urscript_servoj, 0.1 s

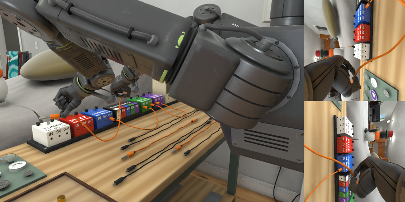R joints 119 18 -130 99 56 -64 56, 612 -112 929, 28 -58 -77, 90 43 0, 0, tips 15 31 90, 16 46 92, 5 37 56, -8 35 50, -18 34 45. L joints 118 27 -130 105 50 -65 54, 601 166 921, 27 59 -76, -91 42 0, 0, tips 15 -30 91, 16 -45 92, 6 -37 56, -9 -35 50, -18 -34 46. Torso joints 626. Base. Camera -15 512 1135, 59 -77 -25, -79 -61 -1
servoj([2.0715, 0.3060, -2.2608, 1.7266, 0.9851, -1.1114, 0.9699]) # right
rq_move(255) # right
set_thumb([0.015, 0.031, 0.090]) # right
set_index([0.016, 0.046, 0.092]) # right
set_middle([0.005, 0.037, 0.056]) # right
set_ring([-0.008, 0.035, 0.050]) # right
set_little([-0.018, 0.034, 0.045]) # right
servoj([2.0599, 0.4789, -2.2656, 1.8379, 0.8807, -1.1292, 0.9494]) # left
rq_move(255) # left
set_thumb([0.015, -0.030, 0.091]) # left
set_index([0.016, -0.045, 0.092]) # left
set_middle([0.006, -0.037, 0.056]) # left
set_ring([-0.009, -0.035, 0.050]) # left
set_little([-0.018, -0.034, 0.046]) # left
set_torso([0.626])
set_base([0.000, 0.000, 0.0000])

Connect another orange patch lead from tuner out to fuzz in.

servoj([2.0050, 0.3504, -2.2088, 1.7124, 0.8735, -0.9771, 0.8377]) # right
set_thumb([0.015, 0.035, 0.088]) # right
set_index([0.017, 0.041, 0.089]) # right
set_middle([0.005, 0.038, 0.055]) # right
set_ring([-0.008, 0.036, 0.049]) # right
servoj([1.9703, 0.5040, -2.2078, 1.8217, 0.7675, -1.0036, 0.8290]) # left
set_thumb([0.015, -0.035, 0.089]) # left
set_index([0.016, -0.041, 0.090]) # left
set_ring([-0.008, -0.035, 0.050]) # left
set_base([0.000, 0.000, 0.0002])
